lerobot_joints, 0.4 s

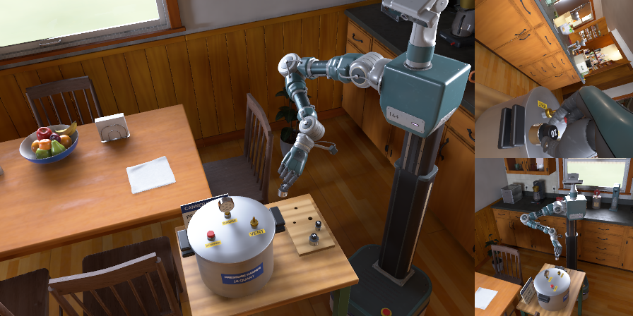R joints 0 75 -37 138 -3 -49 42, 420 -218 1028, 43 -25 -87, 79 56 24, 7, tips 16 31 124, 16 62 125, 6 45 63, -10 42 56, -22 42 51. Torso joints 851. Base. Camera 1223 571 2089, -47 -62 -63, -75 66 -9
{"j1.pos": 0.3, "j2.pos": 75.3, "j3.pos": -37.1, "j4.pos": 138.5, "j5.pos": -3.0, "j6.pos": -48.7, "j7.pos": 42.5, "grip.pos": 8, "thumb_x.pos": 15.7, "thumb_y.pos": 31.0, "thumb_z.pos": 123.7, "index_x.pos": 15.8, "index_y.pos": 62.0, "index_z.pos": 124.8, "middle_x.pos": 6.4, "middle_y.pos": 44.9, "middle_z.pos": 62.8, "ring_x.pos": -10.0, "ring_y.pos": 42.3, "ring_z.pos": 56.0, "little_x.pos": -22.0, "little_y.pos": 41.8, "little_z.pos": 50.5, "t1.pos": 851.3, "forward.pos": 0.0, "left.pos": 0.0, "turn_left.pos": 0.0}

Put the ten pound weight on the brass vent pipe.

{"j1.pos": 26.5, "j2.pos": 67.4, "j3.pos": -39.9, "j4.pos": 124.7, "j5.pos": 36.8, "j6.pos": -52.8, "j7.pos": 13.3, "grip.pos": 0, "thumb_x.pos": 17.4, "thumb_y.pos": 50.6, "thumb_z.pos": 117.1, "index_x.pos": 19.3, "index_y.pos": 43.6, "index_z.pos": 118.2, "middle_x.pos": 6.4, "middle_y.pos": 44.9, "middle_z.pos": 62.7, "ring_x.pos": -10.5, "ring_y.pos": 41.8, "ring_z.pos": 56.7, "little_x.pos": -21.4, "little_y.pos": 41.4, "little_z.pos": 50.7, "t1.pos": 851.2, "forward.pos": -0.1, "left.pos": 0.0, "turn_left.pos": 0.0}
